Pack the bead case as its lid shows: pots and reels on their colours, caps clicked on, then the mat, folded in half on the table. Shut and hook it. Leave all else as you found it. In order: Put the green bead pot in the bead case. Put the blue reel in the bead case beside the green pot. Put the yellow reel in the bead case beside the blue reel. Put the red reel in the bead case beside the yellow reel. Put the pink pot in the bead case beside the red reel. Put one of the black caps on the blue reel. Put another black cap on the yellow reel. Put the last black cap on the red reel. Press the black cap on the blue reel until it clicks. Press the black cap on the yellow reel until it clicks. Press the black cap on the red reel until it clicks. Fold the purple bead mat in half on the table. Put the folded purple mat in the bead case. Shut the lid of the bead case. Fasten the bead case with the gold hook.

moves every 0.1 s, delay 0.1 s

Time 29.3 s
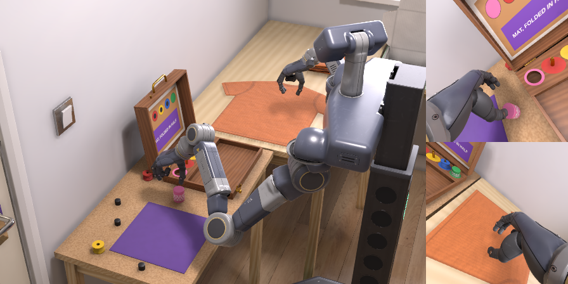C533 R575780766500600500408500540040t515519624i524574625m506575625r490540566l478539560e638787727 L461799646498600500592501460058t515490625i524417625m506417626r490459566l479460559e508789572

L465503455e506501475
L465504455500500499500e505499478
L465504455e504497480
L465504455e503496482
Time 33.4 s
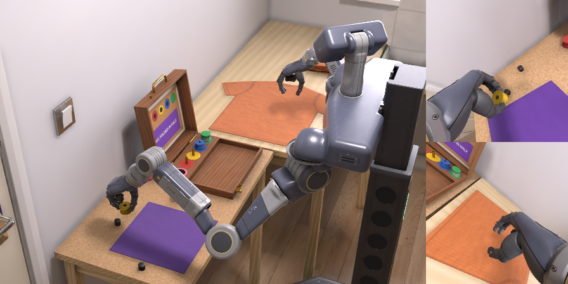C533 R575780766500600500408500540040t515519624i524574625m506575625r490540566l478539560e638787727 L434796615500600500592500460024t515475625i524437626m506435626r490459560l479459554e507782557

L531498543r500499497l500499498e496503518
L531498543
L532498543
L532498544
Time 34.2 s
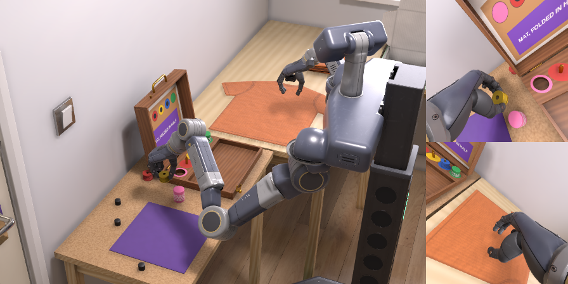C533 R575780766500600500408500540040t515519624i524574625m506575625r490540566l478539560e638787727 L461795654500600500592500460024t515476625i524437626m507435626r490458556l478458551e504784577

L526498546e496491537
L523498547e497489539
L521497549e499486541
L520497550e503485542
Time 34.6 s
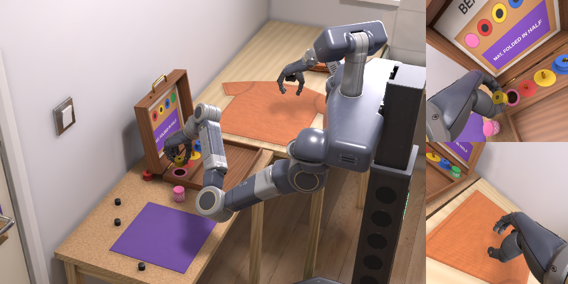C533 R575780766500600500408500540040t515519624i524574625m506575625r490540566l478539560e638787727 L473794678501600499592499460024t515476625i523437626m507435626r490458556l478458551e502778597

L519498549e506484542
L517498545e508484539
L515498539e509486534
L510502526
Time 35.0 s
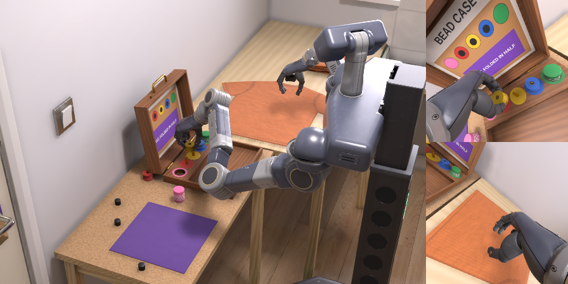C533 R575780766500600500408500540040t515519624i524574625m506575625r490540566l478539560e638787726 L481794698501600499592499460024t515476625i523437626m507435626r490458556l478458551e505771614

L505506512
L502504503
hold
hold
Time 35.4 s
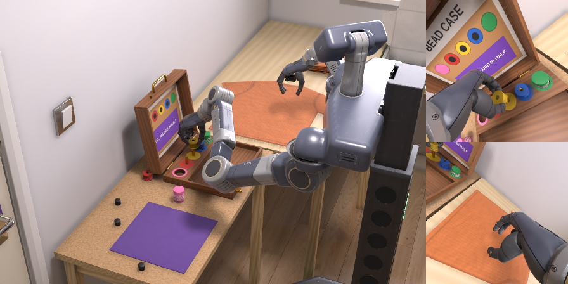C533 R575780766500600500408500540040t515519624i524574625m506575625r490540566l478539560e638787727 L482795702501600500592499460024t515476625i523437626m507435626r490458556l478458551e506771617

hold
L500501500501500502500
L500504501501500504500
L501507500500500503500
L501508499
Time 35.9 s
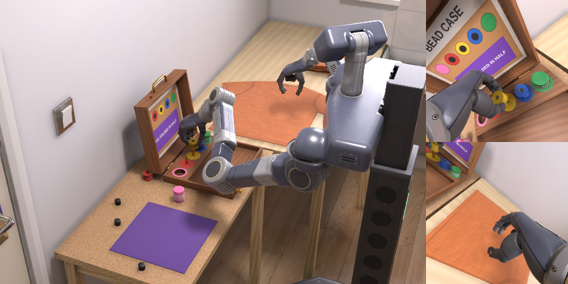C533 R575780766500600500408500540040t515519624i524574625m506575625r490540566l478539560e638787727 L482796702498600500592502460024t515476625i523437626m507435626r490458556l478458551e507772617

L501512499
L501515499
L501516499
L501514499
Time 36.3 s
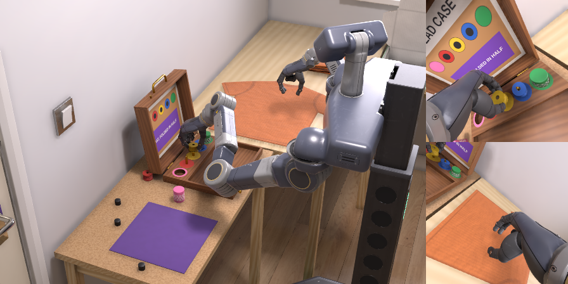C533 R575780766500600500408500540040t515519624i524574625m506575625r490540566l478539560e638787727 L482802702497600500592503460024t515476625i523437626m507436625r490458556l478458551e508775616

L501508499
L501502500
hold
hold
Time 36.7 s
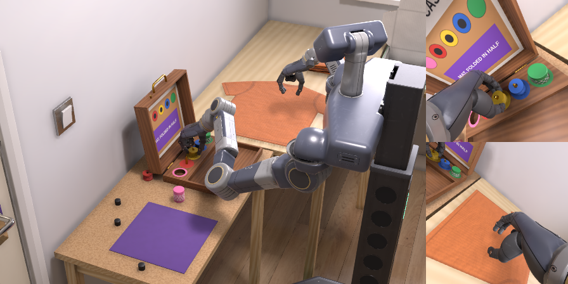C533 R575780766500600500408500540040t515519624i524574625m506575625r490540566l478539560e638787727 L482805702497600500592503460024t515476625i523437626m507435625r490458556l478458551e508776615

Lt501490498i500504499m499506498
L501500500t501500500i500500501m500501500
Lt500501500i500498500m500499500
L501500499t500502500i499497500m501497500
Lt500503500i500496500m500496500
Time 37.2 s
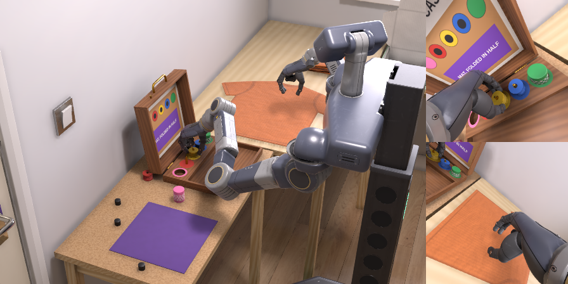C533 R575780766500600500408500540040t515519624i524574625m506575625r490540566l478539560e638787727 L482806703497600500592503460028t514478625i524436626m506434626r490458556l478458551e508776615

Lt501507500i500489500m500491500r500501502l500501501
Lt501514499i500483499m500484499r501503503l501503503
L500498498t501509499i500485499r500501506l500501504
L499490494t500505500m500492500r500500504l501501503
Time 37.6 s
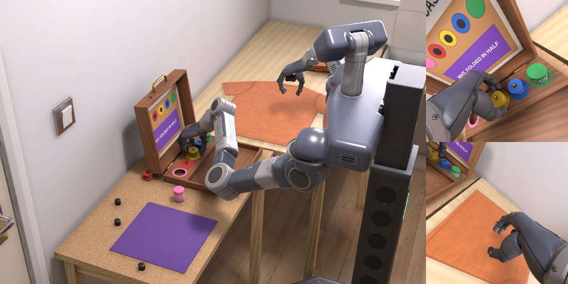C533 R575780766500600500408500540040t515519624i524574625m506575625r490540566l478539560e638787727 L482806703497600500592503460055t515489624i523419625m507419625r490460559l478461554e508776615

L497483488r500501503l500499504
L492486471501501500500r500500502l501501504e489503476
L487493454501502499500r500500502l501501504e488512459
L484498445501502498500r500500502e493518452
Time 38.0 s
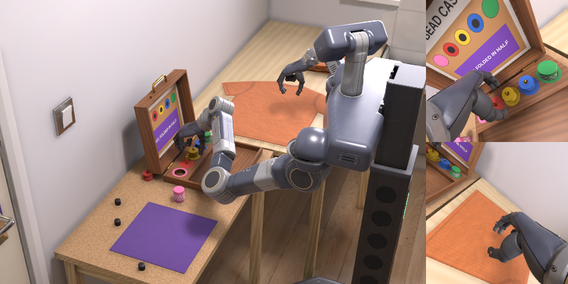C533 R575780766500600500408500540040t515519624i524574625m506575625r490540566l478539560e638787727 L478801691497600501591503459059t515490625i524416625m507416626r490460563l479461558e505778605

L484499445502502498500r500500502l500500501e498518452
L484499446502503499500r500500502e502517453
L482500448501504498500e505514456
L471501458503506496500e504509462
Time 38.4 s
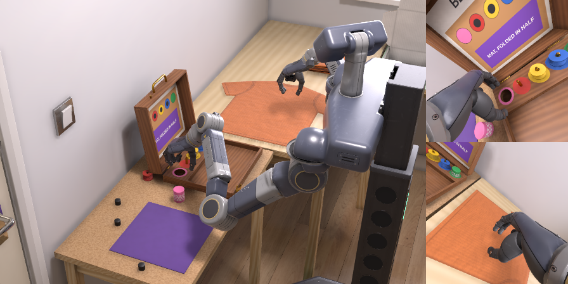C533 R575780766500600500408500540040t515519624i524574625m506575625r490540566l478539560e638787727 L471800668500600504589502455059t515490625i524416625m507416626r490460566l479461560e505786584

L459503471506509494500e501502472
L451505490508512493500e495493489
L450505507509514492500e488484505
L459505517509515492500
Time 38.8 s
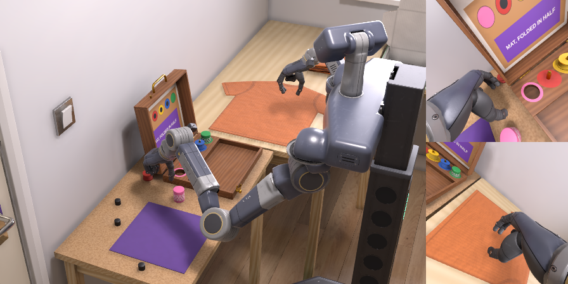C533 R575780766500600500408500540040t515519624i524574625m506575625r490540566l478539560e638787727 L451803663512598514580498440059t515490625i524416625m507416626r490460566l479461560e503783578

L469504522509515492500
L482503525510514493500
L492502526509513493500
L498502521507511494500
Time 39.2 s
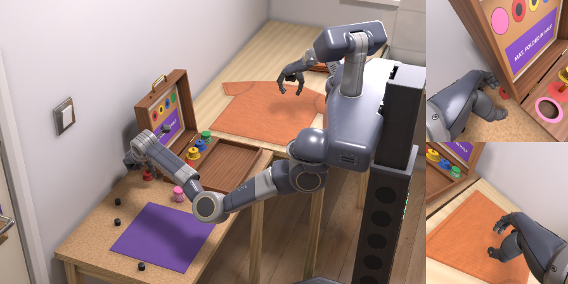C533 R575780766500600500408500540040t515519624i524574625m506575625r490540566l478539560e638787727 L442804673528593522565498424059t515490625i524416625m507416626r490460566l479461560e499775589

L500501515505508496500
L500500507
hold
L501499499
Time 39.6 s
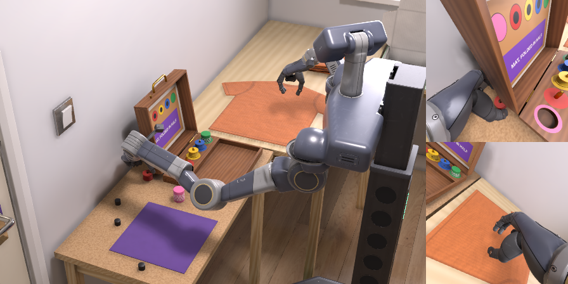C533 R575780766500600500408500540040t515519624i524574625m506575625r490540566l478539560e638787727 L442805678533591524560499420059t515490625i524416625m507416626r490460566l479461560e498772594

hold
hold
hold
L501508498t500495500i500505500m500505500
L500517498501500500500
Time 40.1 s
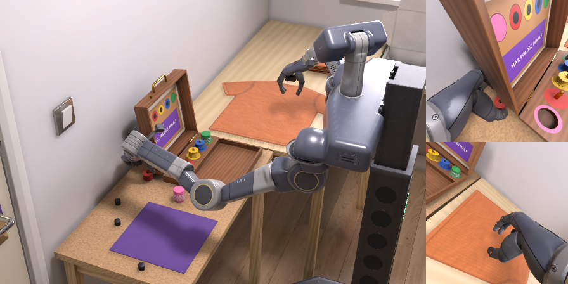C533 R575780766500600500408500540040t515519624i524574625m506575625r490540566l478539560e638787727 L442805678533591524560499420059t515490625i524416625m507416626r490460566l479461560e498772594

L500520498i500505500m500505500
L501518499t500496500i500505500m500506500
L501511499t500496500i500505500
Lt500496500i500505500m500506500
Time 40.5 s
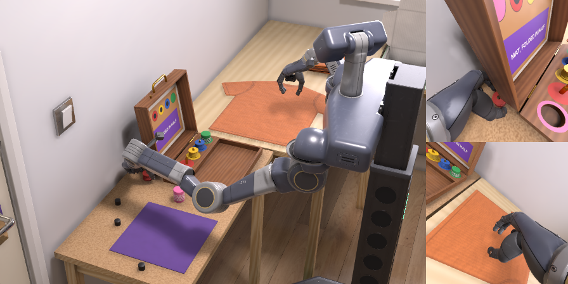C533 R575780766500600500408500540040t515519624i524574625m506575625r490540566l478539560e638787727 L442812677533591525560500420047t515485625i524422625m507422626r490460566l479461560e499775594

Lt500496500i500505500m500506500
Lt500496500i500505500m500506500
Lt500495500i500504500m500506500
Lt500495500i500504500m500506500
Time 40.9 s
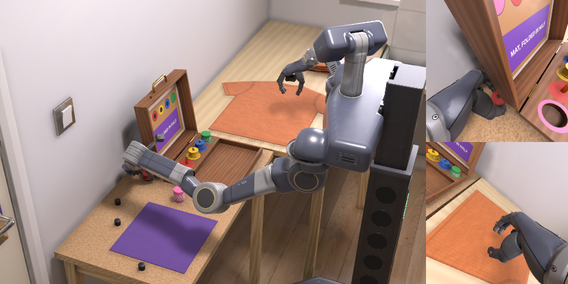C533 R575780766500600500408500540040t515519624i524574625m506575625r490540566l478539560e638787727 L442813677533591525560500420034t515479625i524430625m507431626r490460566l479461560e500775595

Lt500495500i500504500m500506500
Lt500498499i500504500m500501499
Lt500499499i500505500
L500499497t500497499i500501500m499503499
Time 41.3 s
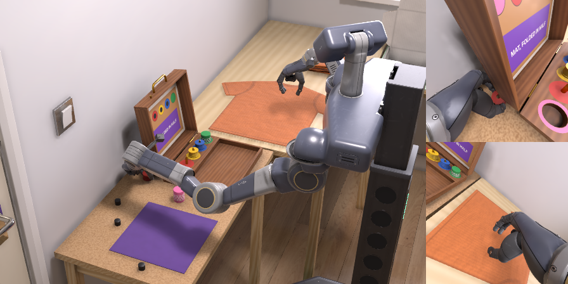C533 R575780766500600500408500540040t515519624i524574625m506575625r490540566l478539560e638787727 L442813678533591525560500420028t515477625i524433625m507433626r490460566l479461560e500775595

L498498492t501490498i500502499m499507498r500499499l500500499
L495497487t501484497i499505498m499510497r500500497l501500497
L493492485t501481495i499509497m500511496
L495486485499499500500r500500497l501499497
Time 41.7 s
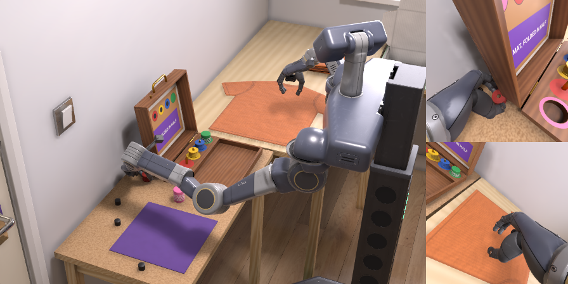C533 R575780766500600500408500540040t515519624i524574625m506575625r490540566l478539560e638787727 L441813675533591524560500420026t516475624i524433625m506434626r490460565l479461558e499775593

L504481481497496502500r500500497l501499497
L516482477495492505500t500483496r500500497e505515468
L526484476493489506500r500500497l500500498
L532484477492487506500
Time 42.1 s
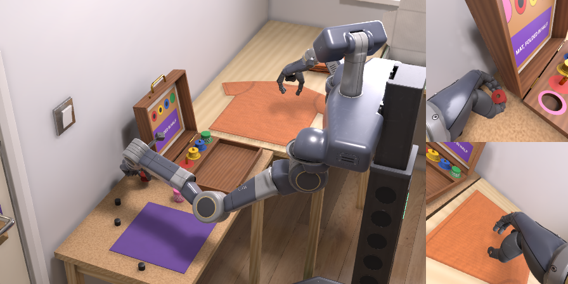C533 R575780766500600500408500540040t515519624i524574625m506575625r490540566l478539560e638787727 L442807667528593522565499424025t516475624i524435625m507434626r490460561l479460555e500778584

L539483486491486506500r500499497l500500498
L545480499491487506500
L544480515491488506500
L539483531492489506500r499499499l500499499
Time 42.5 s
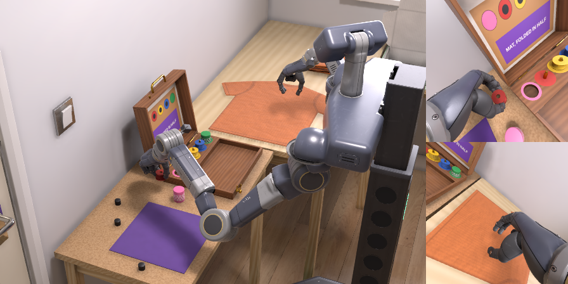C533 R575780766500600500408500540040t515519624i524574625m506575625r490540566l478539560e638787727 L460799662513598514581497441025t515475624i524435625m507434626r490459557l479460552e504784578

L532487543493490505500e488481542
L526491548493490505500e490476550
L520494545494491504500r500499499l500499499e496478550
L517495539495493504500e501481545
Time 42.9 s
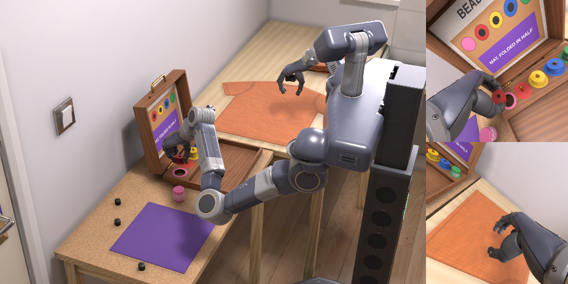C533 R575780766500600500408500540040t515519624i524574625m506575625r490540566l478539560e638787727 L472794677505600505588498453025t515475624i524435625m507434626r490459557l478459552e501778592

L512500525497495503500e503488530
L506506511
R500499498 L501507501500499500500
hold
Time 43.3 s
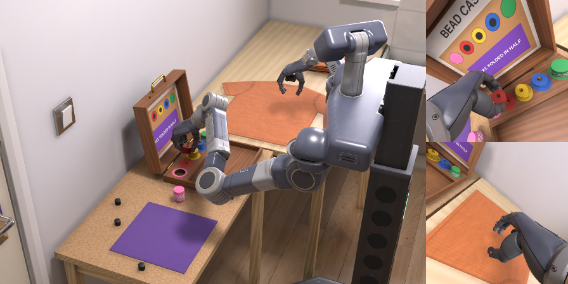C533 R575780766500600500408500540040t515519624i524574625m506575625r490540566l478539560e638787727 L477795689500600500592500460025t515475624i524435625m507434626r490458556l478458551e502773605

L501500499
hold
hold
hold
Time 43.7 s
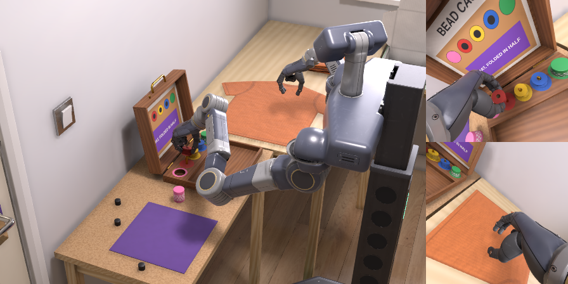C533 R575780766500600500408500540040t515519624i524574625m506575625r490540566l478539560e638787727 L477796689500600500592499461025t515475624i524435625m507434626r490458556l478458551e502773605

L500499499501500500500
L500499498503500499500
L500499498506500497500
L500500497510500495500
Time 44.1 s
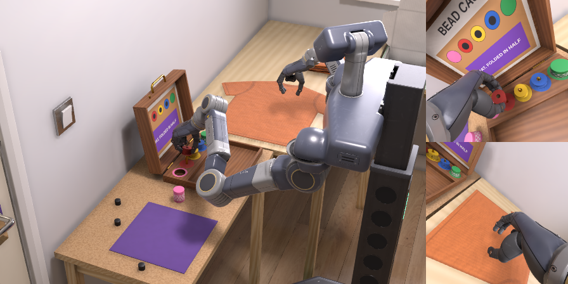C533 R575780766500600500408500540040t515519624i524574625m506575625r490540566l478539560e638787727 L477796690503600504592499461025t515475624i524435625m507434626r490458556l478458551e502775604

L499500496514500494500
L498500496515500493500
L498500496514500493500
L499500497511500495500
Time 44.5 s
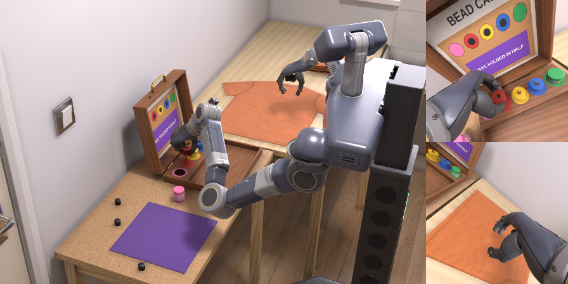C533 R575780766500600500408500540040t515519624i524574625m506575625r490540566l478539560e638787727 L476796689511597522592498460025t515475624i524435625m507434626r490458556l478458551e504781598

L500500497508500497500
hold
hold
hold
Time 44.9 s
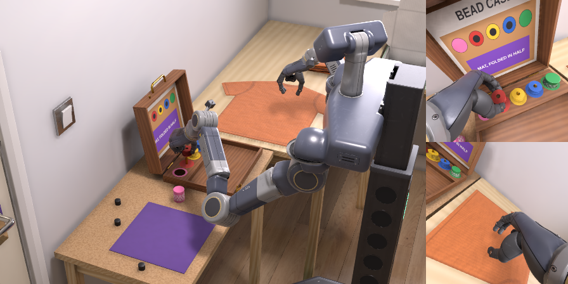C533 R575780766500600500408500540040t515519624i524574625m506575625r490540566l478539560e638787727 L476796689515594531592499460025t515475624i524435625m507434626r490458556l478458551e506785594

L500504499501500500500
L500509499
L500513498
L500516498e503505495
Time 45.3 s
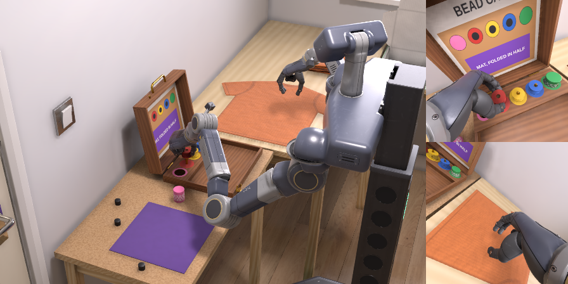C533 R575780766500600500408500540040t515519624i524574625m506575625r490540566l478539560e638787727 L476799689515593532592499460025t515475624i524435625m507434626r490458556l478458551e508787593

L500518499
L501520499
L501512500
L501503499t500485496i498505499m500509497r500499500
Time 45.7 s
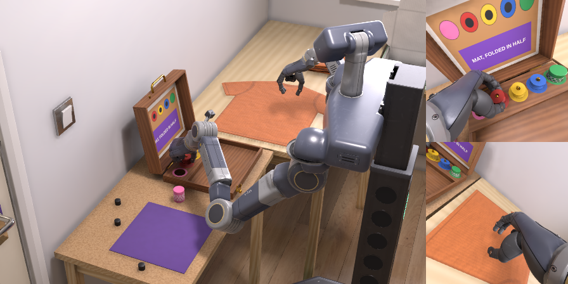C533 R574780766500600500408500540040t515519624i524574625m506575625r490540566l478539560e637787727 L476806689515594532592499460025t515475624i524436625m507434625r490458556l478458551e509790591

Lt500487497i499503499m500507498
Li499504499
Lt501491498i500503499m499506498
Lt500497500i500501500m500502500
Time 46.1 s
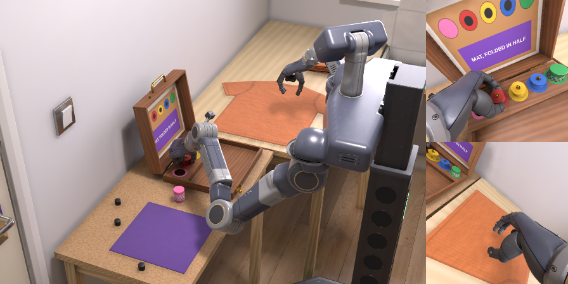C533 R575780766500600500408500540040t515519624i524574625m506575625r490540566l478539560e638787727 L476806689515593532592499460025t514475624i523435625m507434626r490457556l478458551e509790591

L501500499t500501500i500499500m500499500
Lt500502500i500498500m500498500
Lt500503500i500497500m500497500
L500500499t500504500i500496500m500496500
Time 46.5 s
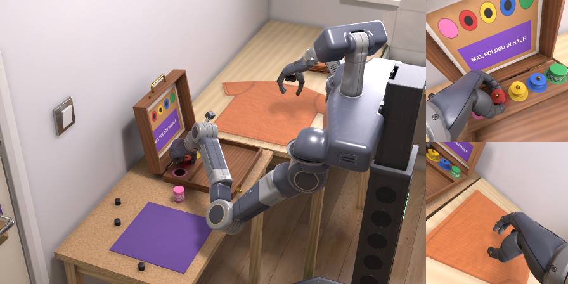C533 R575780766500600500408500540040t515519624i524574625m506575625r490540566l478539560e638787727 L476806689515593532592499460030t514478625i524433625m507432626r490457556l478458551e509790591

L500499499t501510500i500488501m500485500r500502503l500502504
L500491499t501511499i500486500m500480499r500503504l500501503
L500481497t501509500i500488500m499481499r500500505l501502506
L499475487497500502500m499495500r500500503
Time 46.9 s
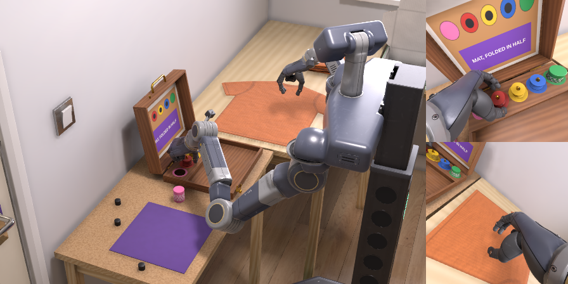C533 R574780766500600500408500540040t515519624i524574625m506575625r490540566l478539560e638787727 L476803689515593532592499460057t515488624i524419625m507413625r490459560l478460555e508789591

L498475475494500503500m500503500r500500502l500500503
L497485464492500504500r500500502l500500502
L496497456490500504500m500503500r500500502e497499477
L496504452489500504500r500500502e500502473
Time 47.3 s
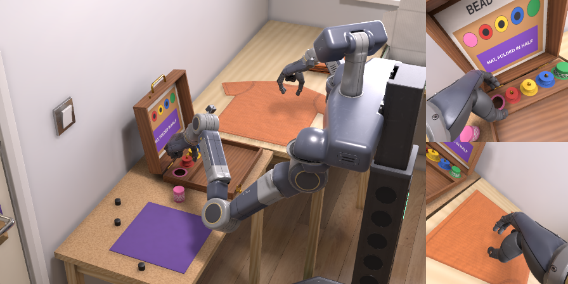C533 R575780766500600500408500540040t515519624i524574625m506575625r490540566l478539560e638787727 L475796677510597523592500460059t515490625i524417625m506416625r490459563l478461558e506787588

L496505451489500505500r500500502l501500501e502503473
L496504453489500505500r500500502
L496504457489500504500
L497503467492500503500r500501501
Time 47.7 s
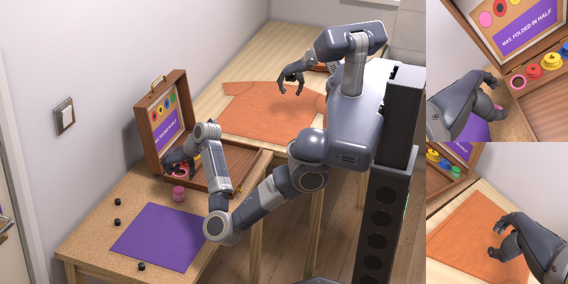C533 R575780766500600500408500540040t515519624i524574625m506575625r490540566l478539560e638787727 L472799653503600505592500461059t515490625i524417625m506416625r490459565l479461559e508788574

L498502477495500502500
L500501488497500501500
hold
hold
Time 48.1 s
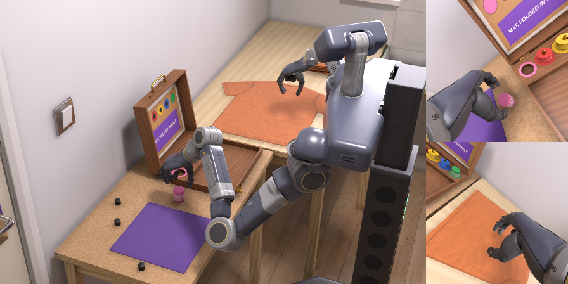C533 R575780766500600500408500540040t515519624i524574625m506575625r490540566l478539560e637787727 L472799647501600500592500461059t515490625i524417625m506416625r490460566l479461559e509789571

hold
L500499499
hold
L500501499t500497500i500504500m500504500
L500508499t500496500i500505500m500505500
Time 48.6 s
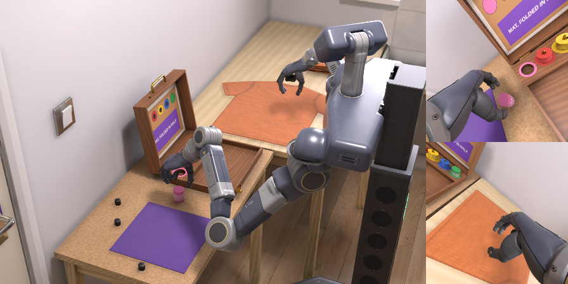C533 R575780766500600500408500540040t515519624i524574625m506575625r490540566l478539560e637787727 L471800647501600500592500461057t515490625i524418625m506417625r490460566l479461559e509789571

L500516498t500496500i500505500m500505500
L500519498t500496500i500505500m500505500
L500518499t500496500i500505500m500505500e508507495
L500511499t500496500i500505500m500505500
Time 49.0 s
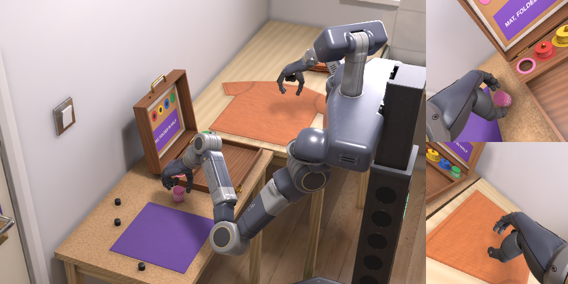C533 R575780766500600500408500540040t515519624i524574625m506575625r490540566l478539560e637787727 L471807647501600500592499461046t515485625i524424625m506424625r490460566l479461559e512793569

Lt500496500i500505500m500505500
Lt500495500i500505500m500505500
L501499499t499495500i500505500m500505500
Lt499495500i500505500m500505500
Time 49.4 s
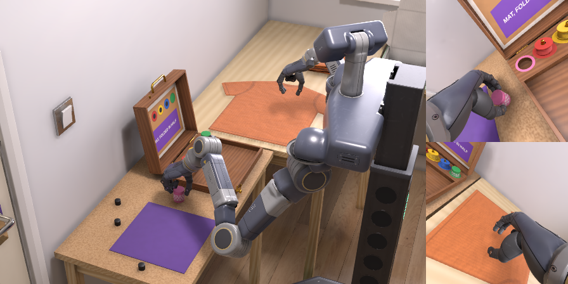C533 R575780766500600500408500540040t515519624i524574625m506575625r490540566l478539560e638787727 L471808647501600500592499461034t515480625i524431625m506430625r490460566l479461559e513793569

Lt500495500i500505500m500505500
Lt500498500i500501500m500501500
L501498499t501492498i500502499m500503498r500500499
L500489499t501485496i499505498m500506497r500500497l500500498
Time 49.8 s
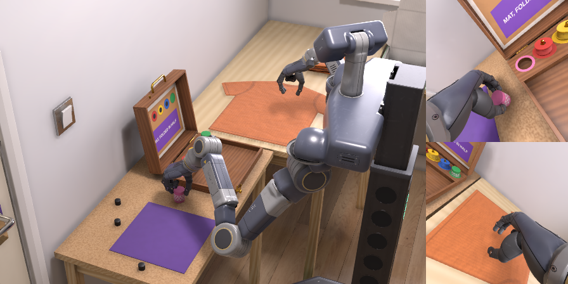C533 R575780766500600500408500540040t515519624i524574625m506575625r490540566l478539560e638787727 L471808647501600500592499461032t515479625i524432625m506431626r490460566l479461559e513793569

L500480501t502481495i499508498m500509497
L500475513r500500497l501500497
L500475526t501483496i499508498r500500497
L500484539r500500497l501499498
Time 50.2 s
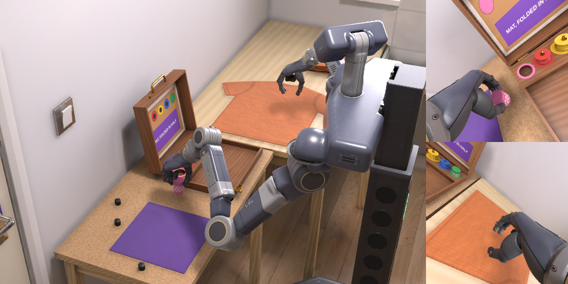C533 R575780766500600500408500540040t515519624i524574625m506575625r490540566l478539560e638787727 L471798653501600500592499461029t515476624i524433625m506432625r490460562l479461556e506787576

L500494547r500500497l500500498e485481537
L500499546e489482536
L500500539r500499497l500500498
L500503525
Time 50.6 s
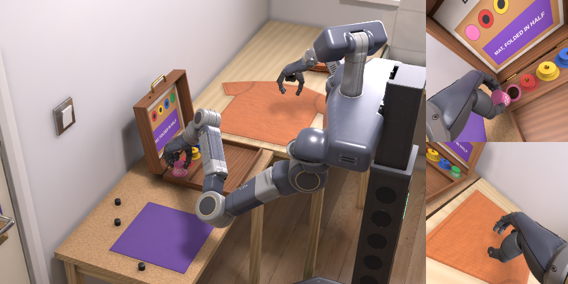C533 R574780766500600500408500540040t515519624i524574625m506575625r490540566l478539560e638787727 L471797673501600500592499461029t515477624i524433625m506432625r491460559l479460554e501779591

L500506511
L500504502r499499498l500499498
hold
L501500499
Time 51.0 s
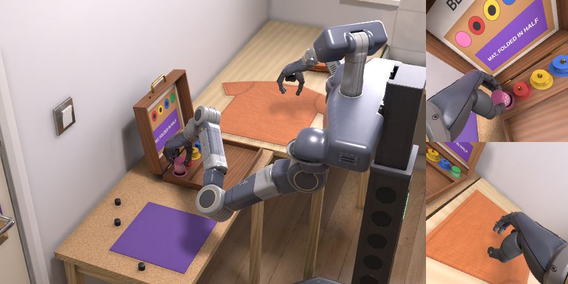C533 R575780766500600500408500540040t515519624i524574625m506575625r490540566l478539560e638787727 L471799676501600500592499461029t515477624i524433625m506432625r490459556l479459552e502779593

Lr500498499l500499499
hold
hold
L501503499500500502500
L501508499500500503500
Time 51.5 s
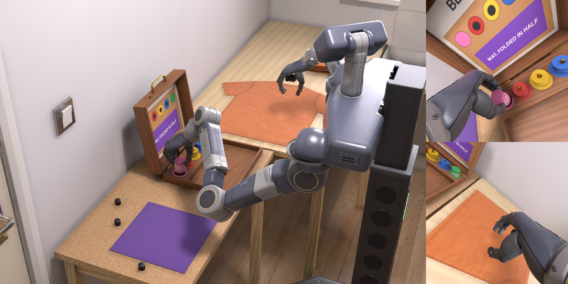C533 R575780766500600500408500540040t515519624i524574625m506575625r490540566l478539560e638787727 L471799676500600500592500461029t515477624i524433625m506432625r490457556l478458551e502780593

L501512499
L500512499
L500508499
hold
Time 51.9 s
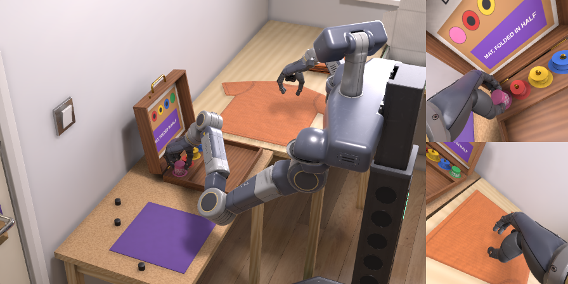C533 R575780766500600500408500540040t515519624i524574625m506575625r490540566l478539560e638787727 L471804676498600500592502461029t515477624i524433625m506432625r490457556l478458551e504782592

hold
hold
L501500499t500492498i499504499m500505498
Lt500499500i500501500m500501500
Lt500501500i500498500m500498500
